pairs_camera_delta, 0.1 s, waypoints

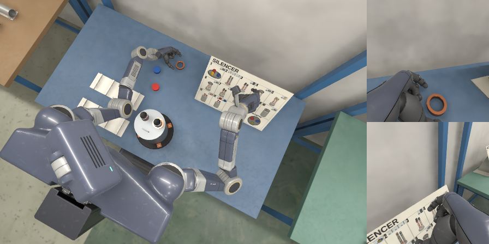R 259 -131 965, -9 -49 87, 99 -13 3, 44, tips 15 7 125, 15 87 126, 6 44 74, -10 40 66, -21 39 60. L -42 -352 1305, 58 44 69, -46 87 -17, 50, tips 15 -3 124, 15 -91 126, 6 -44 75, -10 -40 66, -22 -39 60. Base. Camera 1260, 1 -18 -98

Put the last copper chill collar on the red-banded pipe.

R: position x=+0 y=+1 z=+0 grip=-1 thumb thumb_x=+0 thumb_y=+0 thumb_z=+0 index index_x=+0 index_y=+0 index_z=+0 middle middle_x=+0 middle_y=+0 middle_z=+0 ring ring_x=+0 ring_y=+0 ring_z=+0 little little_x=+1 little_y=+0 little_z=-1 | L: position x=+12 y=+8 z=+15 rotation rx=+0.0 ry=+0.0 rz=-0.1 grip=-1 thumb thumb_x=+0 thumb_y=+0 thumb_z=+0 index index_x=+0 index_y=+0 index_z=-1 middle middle_x=+0 middle_y=+0 middle_z=+0 little little_x=+1 little_y=+0 little_z=+0 | base forward=+0 left=+0 turn_left=+0.0
